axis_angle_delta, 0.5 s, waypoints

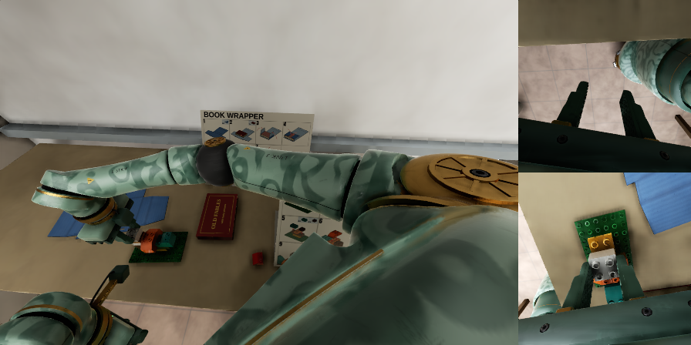R 512 91 117, 0 0 -100, 76 -64 0, 30. L 307 164 84, -1 0 -100, -88 -48 0, 42. Base. Head -41 49. Camera 132 -51 593, 50 -44 -75, -66 -75 0

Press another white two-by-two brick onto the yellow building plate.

right position: 0.0 0.1 -0.4; rotation: -0.44 -0.27 -0.86 0.5; gripper: 2.0
left position: 0.0 -0.1 0.0
base: 0.0 0.0 0.0
